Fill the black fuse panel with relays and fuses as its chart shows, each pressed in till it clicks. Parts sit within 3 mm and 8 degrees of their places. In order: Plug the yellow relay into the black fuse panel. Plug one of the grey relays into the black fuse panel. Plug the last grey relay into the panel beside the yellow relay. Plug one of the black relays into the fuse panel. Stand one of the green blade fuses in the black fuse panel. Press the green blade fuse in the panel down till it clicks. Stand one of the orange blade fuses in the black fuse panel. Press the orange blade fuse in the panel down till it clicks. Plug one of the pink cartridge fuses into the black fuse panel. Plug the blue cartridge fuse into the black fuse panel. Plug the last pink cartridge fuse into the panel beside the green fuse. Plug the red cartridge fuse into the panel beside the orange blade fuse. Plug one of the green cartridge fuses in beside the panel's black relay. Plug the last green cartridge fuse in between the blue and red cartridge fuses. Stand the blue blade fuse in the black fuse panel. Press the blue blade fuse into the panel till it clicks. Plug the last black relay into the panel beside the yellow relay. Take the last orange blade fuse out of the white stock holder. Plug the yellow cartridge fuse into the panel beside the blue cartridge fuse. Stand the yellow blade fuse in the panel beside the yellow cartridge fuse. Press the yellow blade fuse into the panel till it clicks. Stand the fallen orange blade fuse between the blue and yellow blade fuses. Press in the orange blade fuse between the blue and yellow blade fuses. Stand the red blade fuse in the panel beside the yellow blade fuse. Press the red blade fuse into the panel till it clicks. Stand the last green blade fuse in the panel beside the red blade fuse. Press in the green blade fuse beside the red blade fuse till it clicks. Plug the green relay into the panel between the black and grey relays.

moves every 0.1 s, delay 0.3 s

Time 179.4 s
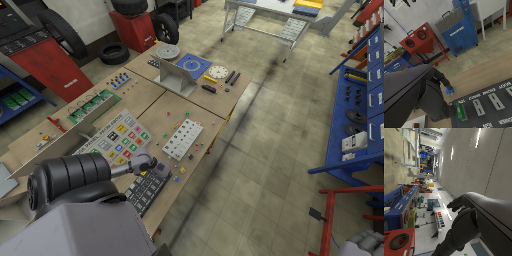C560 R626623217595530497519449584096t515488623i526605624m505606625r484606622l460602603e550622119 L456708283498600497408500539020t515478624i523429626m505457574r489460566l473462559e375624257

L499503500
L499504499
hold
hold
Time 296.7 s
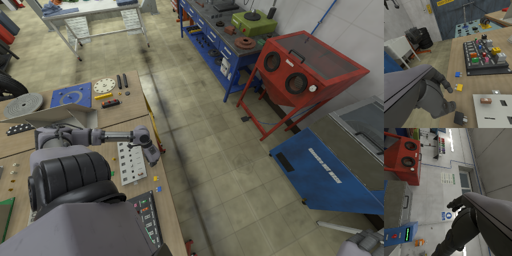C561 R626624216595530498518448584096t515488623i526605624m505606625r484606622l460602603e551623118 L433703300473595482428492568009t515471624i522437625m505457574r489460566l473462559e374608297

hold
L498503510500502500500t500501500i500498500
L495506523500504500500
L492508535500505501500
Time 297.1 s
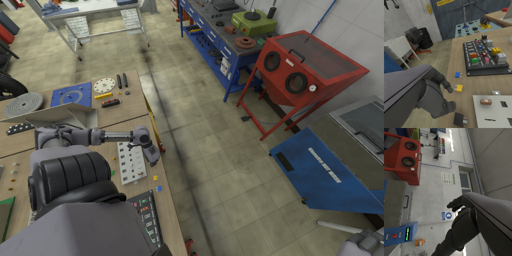C561 R626624216595530498518449584096t515488623i526605624m505606625r484606622l460602603e551623118 L433703300473595482428492568009t515471624i522437625m505457574r489460566l473462559e374608297

L489510543500506501500
L489510546500507501500
L488510547500507500500
L488509547501507500500
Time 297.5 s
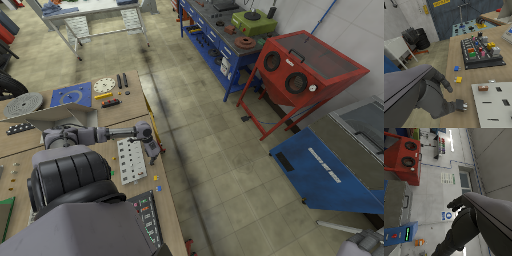C561 R626624216595530498518449584096t515488623i526605624m505606625r484606622l460602603e551623118 L430706311472595484432492573011t515471624i522435625m505457574r489460566l473462559e377611299

L488508544501506500500
L490506534501505500500
L493504524501504500500
L496502513
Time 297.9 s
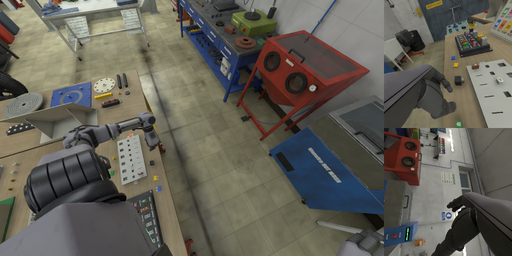C561 R626624217595530498518448584096t515488623i526605624m505606625r484606622l460602603e551623118 L425710331471595486439493579011t515472624i522435625m505457574r489460566l473462559e387621302

hold
hold
hold
hold
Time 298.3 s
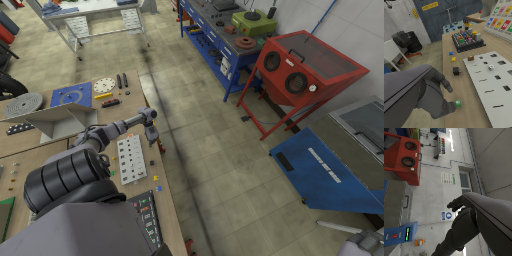C561 R626624217595530498518448584096t515488623i526605624m505606625r484606622l460602603e551623118 L423711340471595488442493581011t515472624i522435625m505457574r489460566l473462559e395626305

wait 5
L500500499
hold
hold
hold
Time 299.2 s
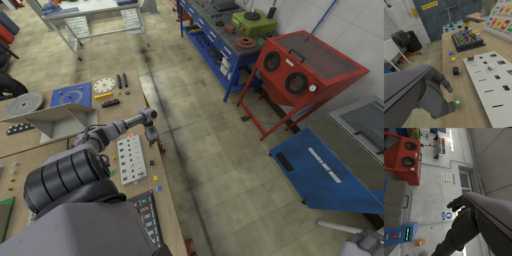C561 R626624216595530498518448584096t515488623i526605624m505606625r484606622l460602603e551623118 L423711340470595488442492581011t515472624i522435625m505457574r489460566l473462559e395626305

L496510498
L494519497500499500500
L496524497
L499522500
L500517500
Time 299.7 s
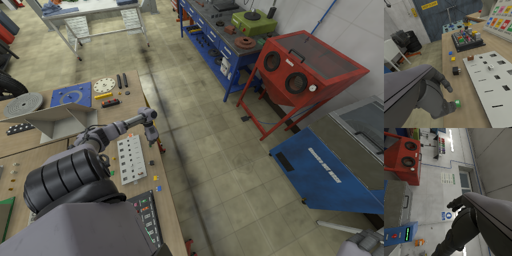C561 R626624217595530498518448584096t515488623i526605624m505606625r484606622l460602603e551623118 L422713339470595488442492581011t515472624i522435625m505457574r489460566l473462559e395626304

L500513500
L500508500
L501505500
L500502500
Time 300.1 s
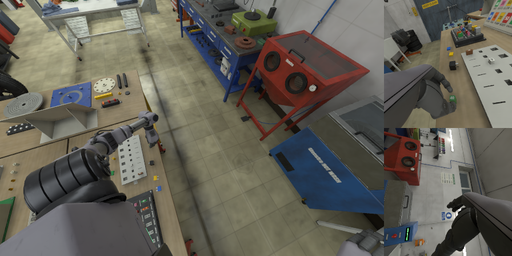C561 R626624217595530498518448584096t515488623i526605624m505606625r484606622l460602603e551623118 L421721338471595488441493581011t515472624i522435625m505457574r489460566l473462559e402633302

hold
hold
Lt500497500i500503500
Lt500495500i499505500
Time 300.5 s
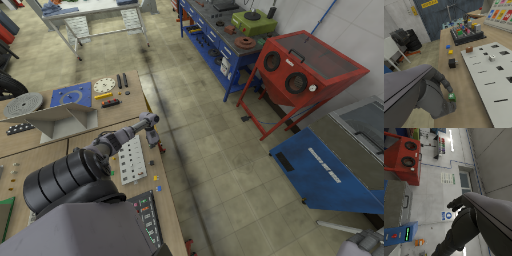C561 R626624217595530498518448584096t515488623i526605624m505606625r484606622l460602603e551623118 L421724338471595488442492581011t515472624i522435625m505457574r489460566l473462559e405634302

hold
Lt500496500i499505500
Lt500496500i499505500
Lt500496500i499505500
Lt500499499i500502499
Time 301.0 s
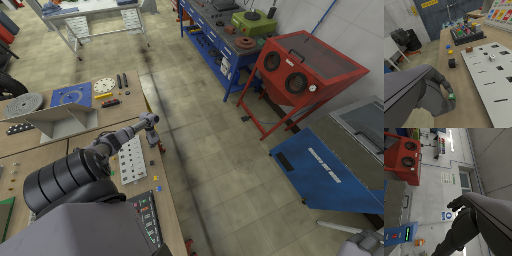C561 R626624216595530498518448584096t515488623i526605624m505606625r484606622l460602603e551623118 L421724338471595488442492581005t515467624i522439626m505457574r489460566l473462559e405634302

Lt501495498i500506497m500500499r500500499l500500499
Lt501490497i499510496m500500497r500500497l500500497
Lt501489497i499511496
Lt502489497m500500497r500500497l500500498
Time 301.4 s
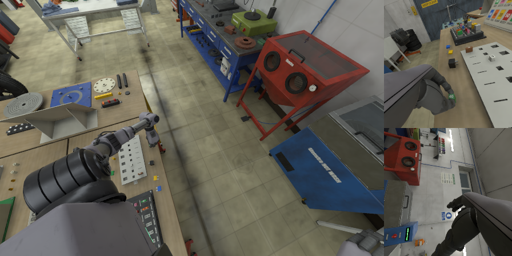C561 R626624216595530498518448584096t515488623i526605624m505606625r484606622l460602603e551623118 L421724338471595488442492581001t515466625i521442626m505457574r489460566l473462559e405634302

L500498500m500500497r500500497l500500498
L500491500m500500497l500500498
L499481500m500500497r500500497l500500498
L499470501
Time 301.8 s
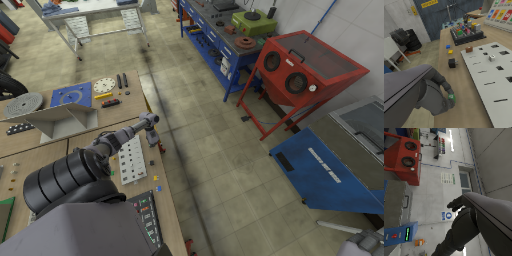C561 R626624216595530498518448584096t515488623i526605624m505606625r484606622l460602603e551623118 L421724338471595488442492581000t514465624i521443625m505456571r489460563l473462556e405634302

L499460501m500500497r500499497l500499498
L500456501
L500458500m500500497r500499498l500499498
L501471499
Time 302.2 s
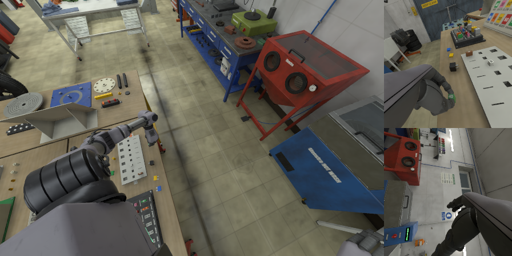C561 R626624216595530498518448584096t515488623i526605624m505606625r484606622l460602603e551623118 L421719338470595488442492581000t514465624i521443625m505456567r489460559l473462554e397629303

L501485499
L500496500m500499499r500498499l500499499
hold
hold
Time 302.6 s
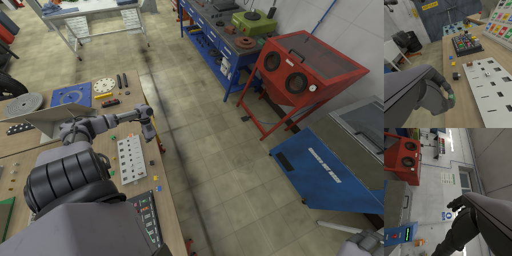C561 R626624217595530498518448584096t515488623i526605624m505606625r484606622l460602603e551623118 L421701339470595489442491581000t514464624i521443625m505456564r488459556l472461552e386612309

hold
B500499501
B498495505
B496486513
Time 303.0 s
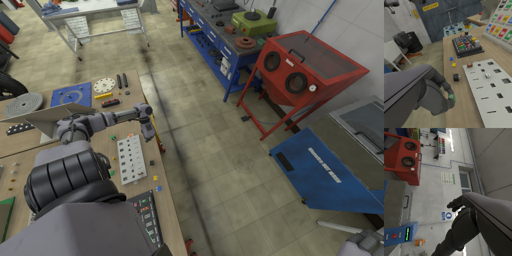C561 R626624216595530498518449584096t515488623i526605624m505606625r484606622l460602603e551623118 L421700338471595488442492581000t514464624i521443625m505455563r488457555l472460551e385611310

B494476523
B492466533
B491457542
B489449549
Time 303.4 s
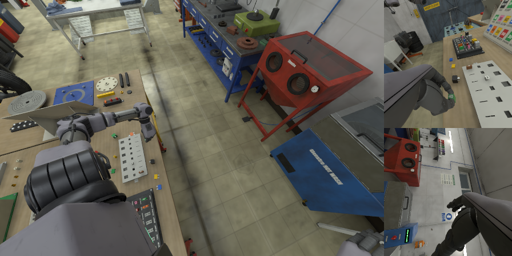C561 R627624217595530498518448584096t515488623i526605624m505606625r484606622l460602603e552622118 L422699339470595488441492581000t514464624i521443625m505455563r488457555l472460551e387610311

B488442556
L501501498 B487438561
Lt504489497 B487434565
B486432567
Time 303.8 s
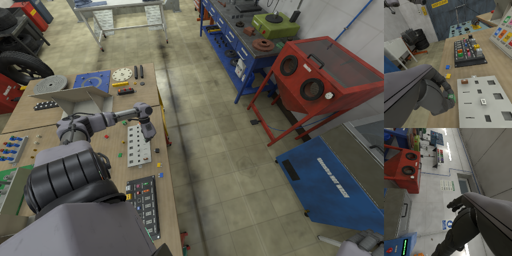C561 R628624216595530500516448584096t515488623i526605624m505606625r484606622l460602603e553624117 L421700333471595487440492579000t514464624i521443625m505455563r488457555l472460551e386611308

B486431568
B487432566
L500499502500500501500 B487433565
L501500500 B487437561
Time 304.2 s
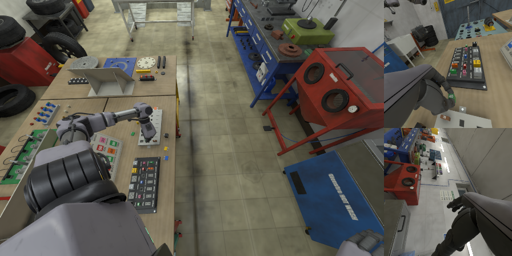C561 R627624214595530499517449584096t515488623i526605624m505606625r484606622l460602603e550623116 L420700332471595487440492580000t515464624i521443625m505455563r488457555l472460551e386611309

B488445555
B489451549
B491460540
B493468532
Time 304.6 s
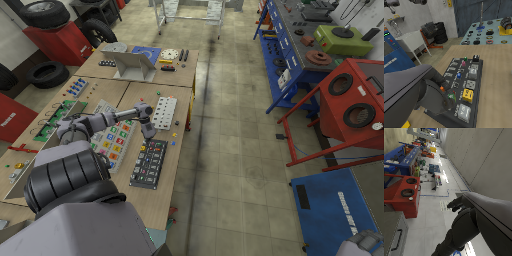C560 R628623216595530499518449584096t515488623i526605624m505606625r484606622l460602603e551623118 L422699336470595488441492580000t515464624i521443625m505455563r488457555l472460551e387610312

B495477523
B497487513
hold
hold
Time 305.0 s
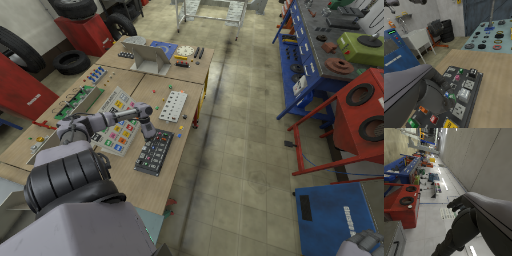C561 R632622212595530497519449584096t515488623i526605624m505606625r484606622l460602603e556621114 L428698336470595488442492581000t515464624i521443625m505455563r488457555l472460551e392609308

hold
Lt501489496
hold
L500500500
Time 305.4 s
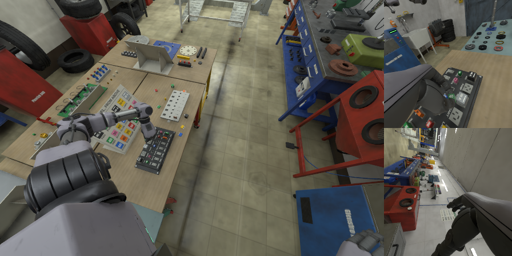C561 R627626217595530497519448584096t515488623i526605624m505606625r484606622l460602603e552624118 L423701340470595488442492581000t515464624i521443625m505455563r488457555l472460551e388612311

hold
hold
L502500501500496500500t504488496i499513495
L504501502501491500500t504485495i499516494
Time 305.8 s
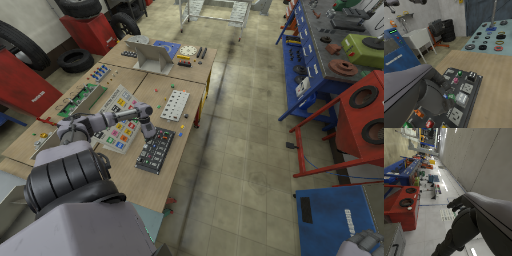C561 R627625217595530497519448584096t515488623i526605624m505606625r484606622l460602603e552624118 L423701340470595488442492581000t514464624i521443625m505455563r488457555l472460551e388613311

L505501503501486501500i499516493
L506502503501483501500t504484494
L508502504501482500500
L508502504502481500500
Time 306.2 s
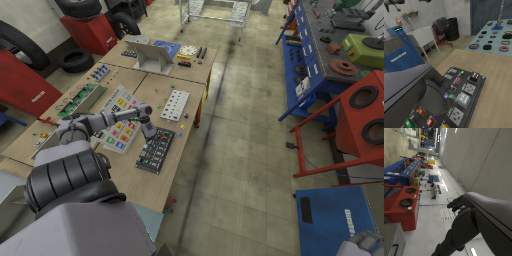C561 R627625217595530497519448584096t515488623i526605624m505606625r484606622l460602603e552624118 L424702340471595486435491576000t514464624i521444625m505455563r488457555l472460551e387612312

L507502504502481501500
L507502504501481500500
L508502504501482500500
L507502505501482500500
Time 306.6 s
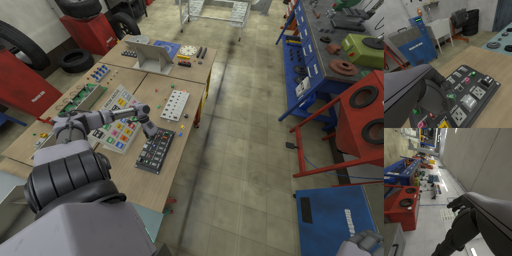C561 R627625217595530497519448584096t515488623i526605624m505606625r484606622l460602603e552624118 L427702342474595481420489559000t514464624i521444625m505455563r488457555l472460551e386609313

L507503504501482500500
L507503504501482500500
L507503505501481500500
L507504505500481500500
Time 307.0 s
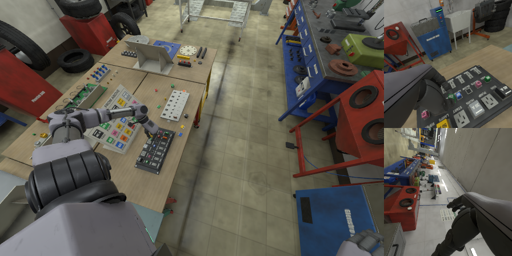C561 R627625217595530497519448584096t515488623i526605624m505606625r484606622l460602603e552624118 L431703343479595475406488532000t514464624i521444625m505455563r488457555l472460551e384605313

L506505504500482499500
L506506504501482499500
L505510504501483499500
L504513503500486499500
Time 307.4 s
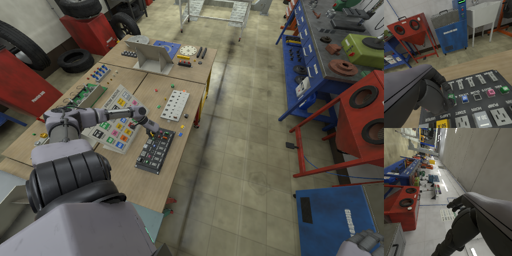C561 R627626217595530497519448584096t515488623i526605624m505606625r484606622l460602603e552624118 L434705345485595472401487508000t514464624i521444625m505455563r488457555l472460551e383603313

L502516502500492499500
L501516501
L501514500
L500511500
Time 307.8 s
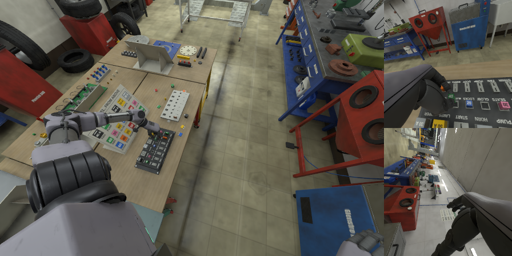C561 R627625217595530497519449584096t515488623i526605624m505606625r484606622l460602603e552624118 L436709346494595469402489483000t514464624i521444625m505455563r488457555l472460551e382605311

L500507500
L500502500
hold
hold
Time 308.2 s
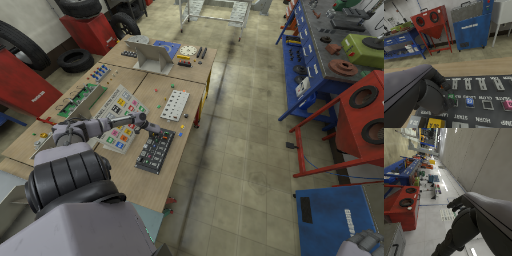C561 R627625217595530497519449584096t515488623i526605624m505606625r484606622l460602603e552624118 L436715347495595469402489482000t514464624i521444625m505455563r488457555l472460551e384613307

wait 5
L500500501
hold
hold
hold
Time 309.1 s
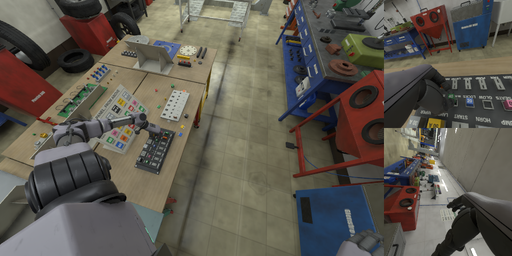C561 R627625217595530497519449584096t515488623i526605624m505606625r484606622l460602603e552624118 L436715347495595469402489482000t514464624i521444625m505455563r488457555l472460551e384614306

L498501500500501500500
L497501500500502500500
hold
L500501499
L500502499
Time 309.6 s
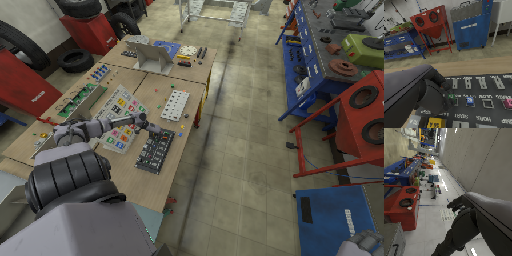C561 R627625217595530497519449584096t515488623i526605624m505606625r484606622l460602603e552624118 L436715347495595469402489483000t514464624i521444625m505455563r488457555l472460551e384614306

L500503500
L500504500
L500504500
L499503499
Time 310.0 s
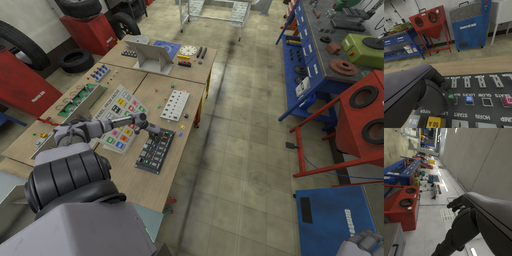C561 R627625217595530497519449584096t515488623i526605624m505606625r484606622l460602603e552624118 L436716347494595469402489484000t514464624i521444625m505455563r488457555l472460551e385615306

L499503499
hold
hold
hold
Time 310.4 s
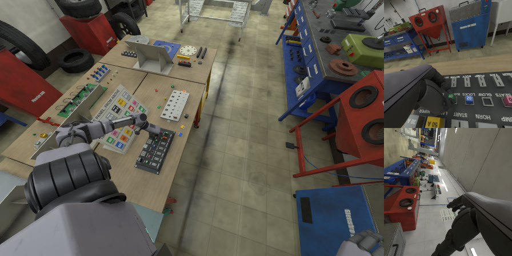C561 R627625217595530497519448584096t515488623i526605624m505606625r484606622l460602603e552624118 L436717346494595469402489484000t515464624i521443625m505455563r488457555l472460551e385616306

L498503499500496500500t505477490i498524488r500501501
L497503498500493500500t506472487i498529484
L497504498500495500500t506471487
L498506498i498530483
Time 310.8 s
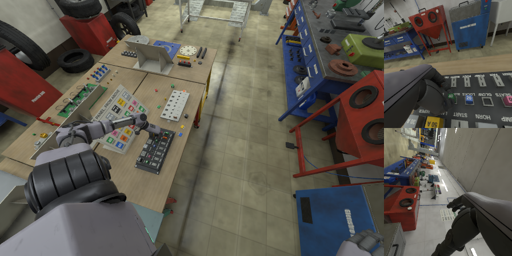C561 R627626217595530497519448584096t515488623i526605624m505606625r484606622l460602603e552624118 L436717347495595469402489483000t515464623i521443625m505455563r488457555l472460551e386617305

L498506498t507472487r500499499
L498506497
hold
hold
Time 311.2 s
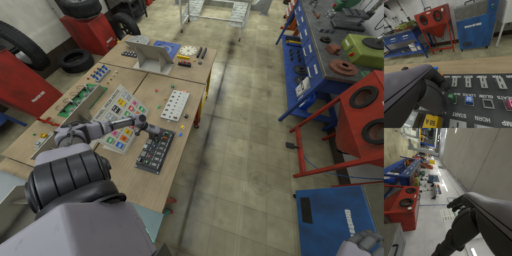C561 R627626217595530497519448584096t515488623i526605624m505606625r484606622l460602603e552624118 L436718346497595469403489478000t513463623i521444625m505455563r488458556l472460551e385616305

L497506496500497500500
L497507496500496500500
L497507496500497501500
L498507496
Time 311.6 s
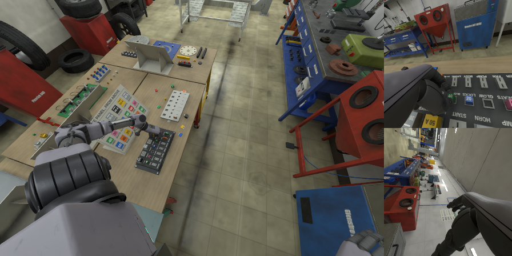C561 R627626217595530497519448584096t515488623i526605624m505606625r484606622l460602603e552624118 L436718346497595469403490478000t513463623i521444625m505455563r488457555l472460551e385616305

L498505497
L497505497
hold
L497506496t510472487i498529484
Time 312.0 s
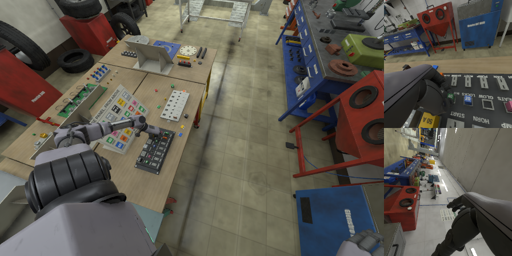C561 R627626217595530497519448584096t515488623i526605624m505606625r484606622l460602603e552624118 L435719346498595469404489474000t512462623i521444625m505455563r488457555l472460551e384617304

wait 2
L498504497t507479491i498523489
L499503498t502493498i499508497
L499502499t500501500i500499500
L499501500
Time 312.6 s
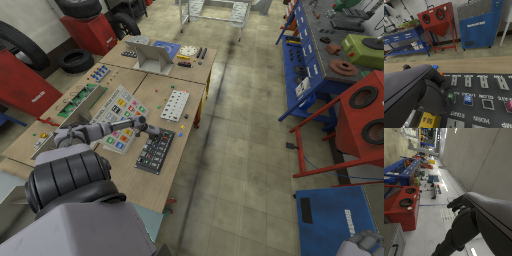C561 R627626217595530497519448584096t515488623i526605624m505606625r484606622l460602603e552625118 L435719346498595469404489474000t513462623i521444625m505455563r488457555l472460551e384617304

L500500500
L500497500t500501500i500500499
L500487500t500503500i500498500
L502476502500499500500t501503500i500498500
